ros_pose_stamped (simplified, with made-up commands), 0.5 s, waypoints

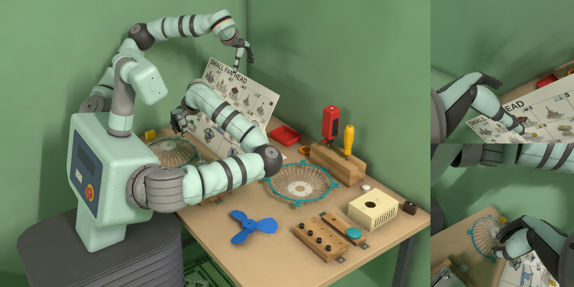R 337 99 174, -1 4 -100, -11 99 4, 17, tips 13 25 105, 20 54 105, 5 54 106. L 626 149 312, 0 0 -100, -94 -35 0, 81, tips 13 10 103, 18 -89 104, 3 -90 105. Base. Camera -271 -1161 1006, 43 73 -54, 85 -53 -5
right_pose: {position: {x: 0.3369, y: 0.0990, z: 0.1736}, orientation: {x: 0.053, y: -0.998, z: -0.019, w: 0.004}}
right_gripper: {position: 0.0168}
right_thumb: {thumb_x: 0.0126, thumb_y: 0.0248, thumb_z: 0.1049}
right_index: {index_x: 0.0197, index_y: 0.0540, index_z: 0.1054}
right_middle: {middle_x: 0.0053, middle_y: 0.0543, middle_z: 0.1057}
left_pose: {position: {x: 0.6262, y: 0.1494, z: 0.3117}, orientation: {x: 0.820, y: -0.572, z: 0.000, w: 0.000}}
left_gripper: {position: 0.0806}
left_thumb: {thumb_x: 0.0127, thumb_y: 0.0103, thumb_z: 0.1033}
left_index: {index_x: 0.0178, index_y: -0.0890, index_z: 0.1043}
left_middle: {middle_x: 0.0034, middle_y: -0.0895, middle_z: 0.1053}
base: {forward: 0.0000, left: 0.0000, turn_left: 0.000}

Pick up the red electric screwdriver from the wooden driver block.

right_pose: {position: {x: 0.4765, y: 0.0185, z: 0.2650}, orientation: {x: -0.218, y: -0.976, z: -0.012, w: 0.004}}
right_gripper: {position: 0.0597}
right_thumb: {thumb_x: 0.0126, thumb_y: 0.0028, thumb_z: 0.1050}
right_index: {index_x: 0.0197, index_y: 0.0752, index_z: 0.1054}
right_middle: {middle_x: 0.0053, middle_y: 0.0755, middle_z: 0.1057}
left_pose: {position: {x: 0.6264, y: 0.1484, z: 0.3116}, orientation: {x: 0.820, y: -0.572, z: 0.000, w: 0.000}}
base: {forward: 0.0000, left: 0.0001, turn_left: 0.000}
